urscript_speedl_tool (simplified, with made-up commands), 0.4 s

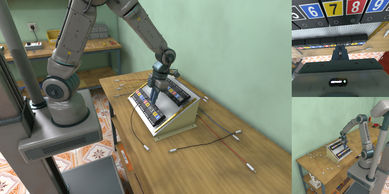R 39 454 662, -21 97 -10, 42 0 -91, 7. Base. Camera 564, 1 55 84, 100 -1 0

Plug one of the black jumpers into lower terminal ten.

speedl(in_tool([0.026, 0.000, 0.026, 0.00, 0.00, 0.00]), a=5)
rq_move(255)
set_base([0.000, 0.000, 0.000])
